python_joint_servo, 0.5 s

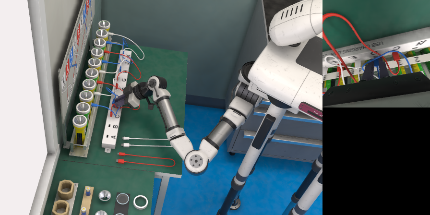R joints -89 62 86 128 151 84 -57, 728 231 835, 65 35 -68, -47 88 0, 15. Torso joints 561. Base. Camera 24 1297 2285, 28 -60 -75, -84 -53 12
arm.servo_j([-1.551, 1.088, 1.498, 2.227, 2.640, 1.474, -0.997])
arm.gripper.move(0.015)
torso.move(0.561)
base.move(0.000, 0.000, 0.000)

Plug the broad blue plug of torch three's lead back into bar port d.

arm.servo_j([-1.556, 1.074, 1.522, 2.211, 2.657, 1.456, -0.994])
arm.gripper.move(0.008)
